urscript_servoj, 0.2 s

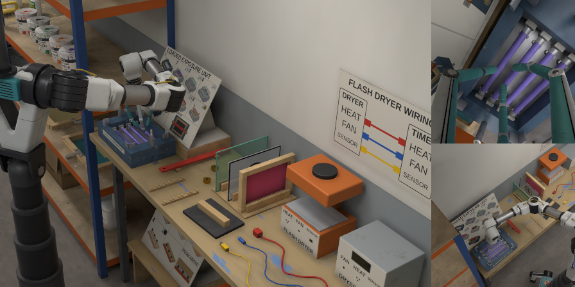R joints 67 30 -73 77 -119 88 74, 620 -119 78, 13 -7 -99, -85 50 -15, 35, tips 0 -19 199, 23 13 199, -23 13 199. Torso joints 474. Base. Camera -1400 -1221 1331, 81 31 -50, 37 -93 1
servoj([1.1775, 0.5192, -1.2784, 1.3372, -2.0731, 1.5312, 1.2985])
rq_move(203)
set_thumb([0.000, -0.019, 0.199])
set_index([0.023, 0.013, 0.199])
set_middle([-0.023, 0.013, 0.199])
set_torso([0.474])
set_base([0.000, 0.000, 0.0000])

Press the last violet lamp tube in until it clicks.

servoj([1.2417, 0.5821, -1.2196, 1.4414, -2.0077, 1.6320, 1.4071])
rq_move(214)
set_thumb([0.000, -0.015, 0.198])
set_index([0.020, 0.011, 0.198])
set_middle([-0.020, 0.011, 0.198])
set_base([0.000, 0.000, -0.0002])
